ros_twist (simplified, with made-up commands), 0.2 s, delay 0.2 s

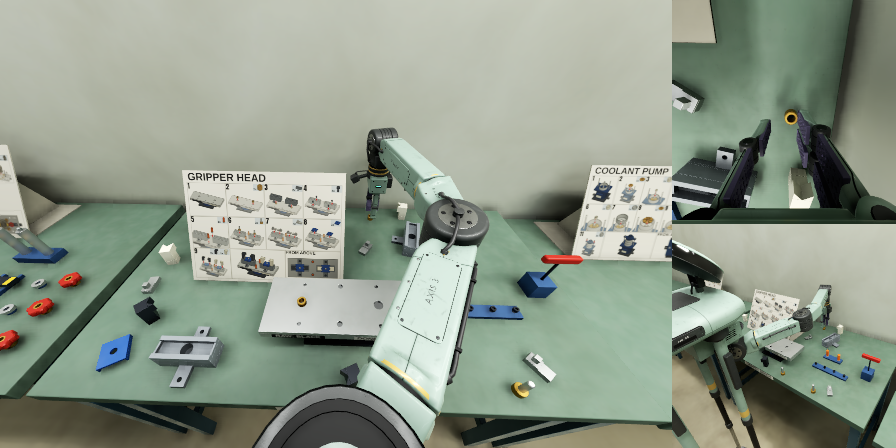R 880 -113 52, -1 1 -100, 100 0 -1, 34. Base. Head 1 41. Camera 241 2 537, 76 2 -65, 2 -100 0

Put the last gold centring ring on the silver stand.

twist: {linear: {x: 0.003, y: 0.004, z: -0.001}, angular: {x: 0.00, y: 0.00, z: 0.00}}
gripper: {position: 0.034}
cmd_vel: {linear: {x: 0.000, y: 0.000}, angular: {z: 0.00}}
head: {pan: 0.00, tilt: 0.00}
